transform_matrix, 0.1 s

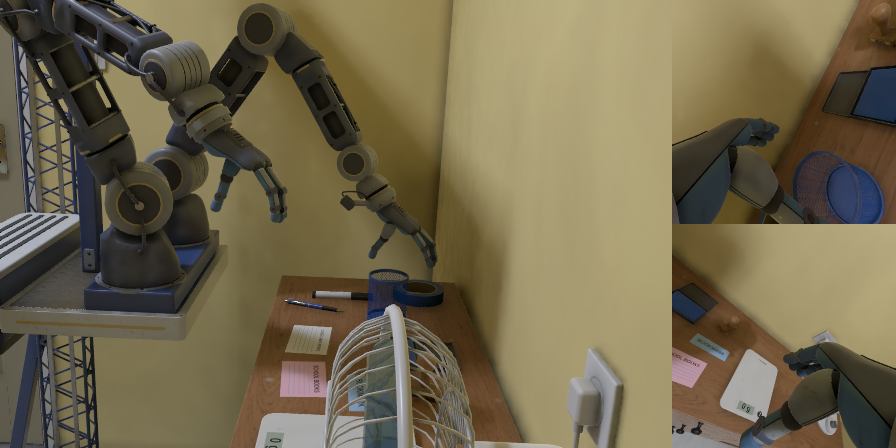R 435 -389 1116, 0 0 -100, 96 -28 0, 81, tips 13 -10 103, 18 89 104, 3 90 105, -11 90 102. L 689 -14 932, 0 0 -100, -94 34 0, 81, tips 13 20 98, 18 -99 98, 3 -100 99, -11 -100 96. Camera 575 -1346 1350, -1 97 -25, 100 2 4
right matrix: 0.280 0.960 -0.002 0.435 0.960 -0.280 0.000 -0.389 -0.001 -0.002 -1.000 1.116; gripper: 0.081; thumb: 0.013 -0.010 0.103; index: 0.018 0.089 0.104; middle: 0.003 0.090 0.105; ring: -0.011 0.090 0.102
left matrix: -0.342 -0.940 0.000 0.689 -0.940 0.342 0.002 -0.014 -0.002 0.001 -1.000 0.932; gripper: 0.081; thumb: 0.013 0.020 0.098; index: 0.018 -0.099 0.098; middle: 0.003 -0.100 0.099; ring: -0.011 -0.100 0.096

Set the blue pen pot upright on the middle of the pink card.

right matrix: 0.280 0.960 -0.002 0.436 0.960 -0.280 0.000 -0.389 -0.001 -0.002 -1.000 1.116
left matrix: -0.342 -0.940 -0.003 0.669 -0.940 0.342 0.002 -0.010 -0.001 0.004 -1.000 0.916; thumb: 0.013 0.021 0.098; middle: 0.003 -0.099 0.099
